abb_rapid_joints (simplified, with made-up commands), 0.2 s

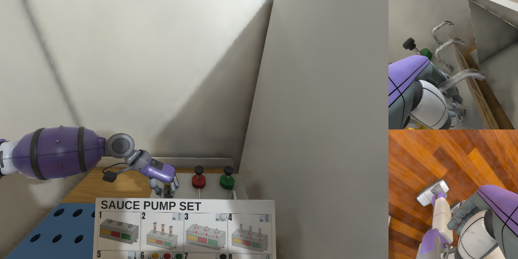R joints -15 23 -26 53 -29 23 -130, -29 -214 472, 75 43 -50, -60 12 -79, 30, tips 15 25 124, 21 69 125, 4 69 126, -12 70 122. L joints 122 65 -106 111 114 -47 -43, 453 171 934, 1 -3 -100, -24 97 -3, 8, tips 15 -35 124, 24 -59 125, 6 -58 125, -10 -43 56. Torso joints 417. Base. Camera 181 18 1328, 88 17 -45, 20 -98 0
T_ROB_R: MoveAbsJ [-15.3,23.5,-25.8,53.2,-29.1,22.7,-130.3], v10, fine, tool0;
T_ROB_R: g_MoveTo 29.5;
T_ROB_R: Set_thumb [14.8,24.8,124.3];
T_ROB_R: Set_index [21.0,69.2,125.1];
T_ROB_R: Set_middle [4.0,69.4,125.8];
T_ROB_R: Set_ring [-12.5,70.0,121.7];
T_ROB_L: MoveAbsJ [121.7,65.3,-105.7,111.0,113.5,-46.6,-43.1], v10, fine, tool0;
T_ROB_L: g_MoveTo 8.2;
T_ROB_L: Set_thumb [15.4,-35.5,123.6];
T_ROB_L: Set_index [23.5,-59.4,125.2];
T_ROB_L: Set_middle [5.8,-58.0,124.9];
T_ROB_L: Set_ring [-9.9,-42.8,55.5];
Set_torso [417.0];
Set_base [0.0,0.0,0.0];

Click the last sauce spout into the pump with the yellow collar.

T_ROB_R: g_MoveTo 29.6;
T_ROB_R: Set_thumb [14.6,24.5,124.3];
T_ROB_R: Set_index [21.0,69.1,124.8];
T_ROB_R: Set_ring [-12.5,70.3,121.8];
T_ROB_L: MoveAbsJ [121.7,65.3,-105.6,111.1,113.5,-46.9,-43.0], v10, fine, tool0;
T_ROB_L: g_MoveTo 0.0;
T_ROB_L: Set_thumb [17.4,-58.3,114.5];
T_ROB_L: Set_index [21.1,-46.5,120.1];
T_ROB_L: Set_middle [5.9,-46.1,119.1];
T_ROB_L: Set_ring [-9.9,-42.8,55.4];
Set_base [0.2,0.2,0.0];
